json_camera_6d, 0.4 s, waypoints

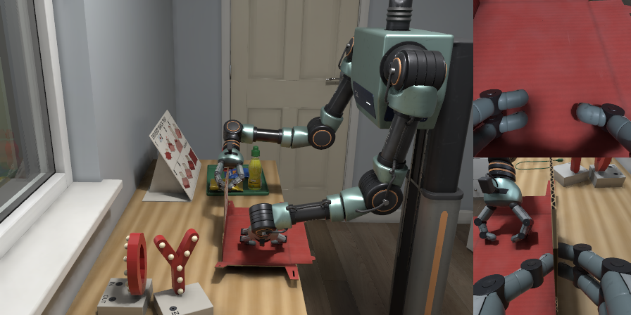R -27 97 1532, -5 80 -59, -100 -5 2, 0, tips 0 -4 141, 12 10 144, -12 10 145. L 85 266 1455, 6 42 90, 99 7 -11, 44, tips 0 31 129, 12 -30 130, -12 -31 130. Base. Camera 1485, 1 -95 -32
{"right": {"position": [-0.027, 0.097, 1.532], "rotation": [0.014, -0.593, -0.805, -0.998, -0.052, 0.021], "gripper": 0.000, "thumb": [0.000, -0.004, 0.141], "index": [0.012, 0.010, 0.144], "middle": [-0.012, 0.010, 0.145]}, "left": {"position": [0.085, 0.266, 1.455], "rotation": [0.111, -0.903, 0.416, 0.992, 0.073, -0.106], "gripper": 0.044, "thumb": [0.000, 0.031, 0.129], "index": [0.012, -0.030, 0.130], "middle": [-0.012, -0.031, 0.130]}, "base": [0.000, 0.000, 0.000]}

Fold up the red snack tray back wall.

{"right": {"position": [-0.029, 0.108, 1.536], "rotation": [0.010, -0.591, -0.807, -0.999, -0.048, 0.023], "gripper": 0.000, "thumb": [0.000, 0.011, 0.132], "index": [0.012, -0.007, 0.137], "middle": [-0.012, -0.004, 0.138]}, "left": {"position": [0.078, 0.251, 1.434], "rotation": [0.110, -0.881, 0.459, 0.990, 0.057, -0.129], "gripper": 0.055, "thumb": [0.000, 0.032, 0.130], "index": [0.012, -0.031, 0.130], "middle": [-0.012, -0.050, 0.137]}, "base": [0.000, 0.000, 0.000]}
